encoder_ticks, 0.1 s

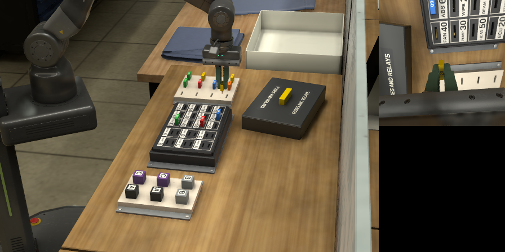R joints 23 45 76 0 59 -82, 544 -278 108, 0 0 -100, -86 52 0, 8. Torso joints 487. Base. Camera -72 -1904 963, 26 83 -50, 95 -32 -4
2313,2557,2909,2052,2724,1111,8,487,0,0,2048

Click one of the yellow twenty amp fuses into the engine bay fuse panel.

2372,2559,2900,2049,2731,1054,0,487,0,0,2048
